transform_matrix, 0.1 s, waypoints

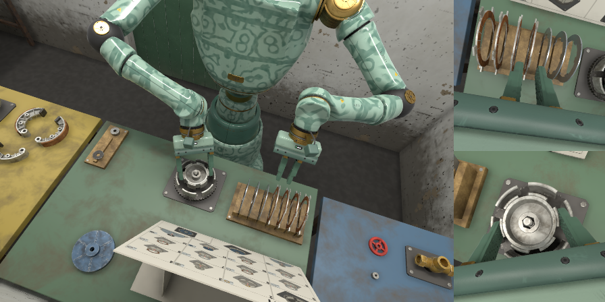R 518 -11 68, 50 27 -82, 49 -87 1, 79. L 490 236 156, 50 -1 -87, -1 -100 0, 19. Base. Camera 884 122 807, -54 -8 -84, -29 95 10
right matrix: 0.716 0.489 0.499 0.518 0.406 -0.872 0.272 -0.011 0.569 0.008 -0.823 0.068; gripper: 0.079
left matrix: 0.868 -0.007 0.497 0.490 -0.004 -1.000 -0.005 0.236 0.497 0.002 -0.868 0.156; gripper: 0.019
base: 0.000 0.000 0.000

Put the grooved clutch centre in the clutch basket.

right matrix: 0.716 0.489 0.498 0.517 0.405 -0.872 0.274 -0.011 0.569 0.006 -0.823 0.057; gripper: 0.075
left matrix: 0.870 -0.004 0.493 0.490 0.000 -1.000 -0.008 0.236 0.493 0.007 -0.870 0.155
